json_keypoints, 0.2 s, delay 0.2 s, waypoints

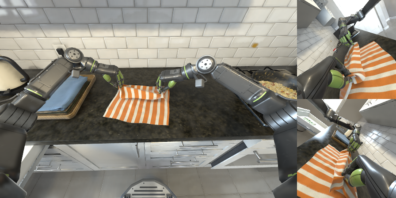R 507 -63 1008, 9 30 -95, 21 93 31, 0, tips 11 46 122, 22 48 125, 2 48 125, -12 46 121, -28 49 109. L 556 156 1006, 6 -30 -95, -13 94 -30, 0, tips 16 -37 125, 22 -51 126, 9 -51 126, -12 -47 122, -28 -50 110. Base. Head 0 45. Camera 105 0 1355, 71 0 -71, 0 -100 0
{"right": {"points": [496.6, -98.6, 1122.3, 505.0, -72.3, 1005.1, 509.2, -53.8, 1011.2], "thumb": [11.2, 45.7, 122.2], "index": [21.8, 47.9, 124.9], "middle": [2.1, 47.7, 124.7], "ring": [-12.0, 46.4, 121.3], "little": [-27.6, 49.0, 109.2]}, "left": {"points": [549.4, 191.9, 1120.1, 554.7, 165.5, 1002.7, 557.4, 146.6, 1008.8], "thumb": [16.0, -36.7, 125.4], "index": [21.7, -51.1, 125.9], "middle": [8.7, -51.1, 126.3], "ring": [-12.2, -46.7, 122.0], "little": [-27.6, -49.5, 109.6]}, "base": [0.0, 0.0, 0.000], "head": [-0.001, 0.785]}

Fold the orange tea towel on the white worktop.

{"right": {"points": [482.4, -89.7, 1113.8, 486.0, -67.9, 995.4, 488.2, -48.1, 1000.9], "thumb": [19.3, 73.3, 106.7], "index": [18.6, 28.9, 114.9], "middle": [4.8, 40.4, 120.3], "ring": [-12.0, 46.5, 121.3], "little": [-27.0, 49.3, 109.1]}, "left": {"points": [536.2, 187.1, 1111.6, 536.4, 165.7, 993.2, 535.7, 146.4, 998.3], "thumb": [19.4, -75.2, 105.8], "index": [18.4, -28.6, 115.1], "middle": [5.3, -39.0, 119.9], "ring": [-12.1, -46.5, 122.0]}, "base": [0.2, 0.2, 0.000], "head": [0.016, 0.785]}
